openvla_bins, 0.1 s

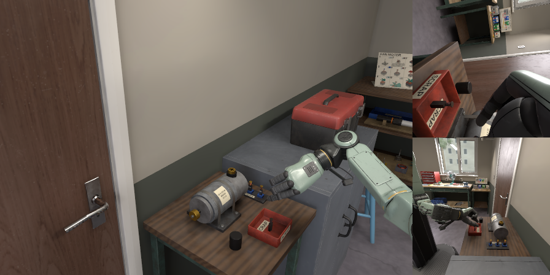R 212 178 971, -63 49 61, -59 21 -78, 9, tips 19 36 149, 21 76 151, 8 53 89, -13 48 79. Camera 673, 1 -91 -41

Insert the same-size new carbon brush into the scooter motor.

124 121 144 128 128 128 20 128 128 128 128 128 128 128 128 128 128 128 128
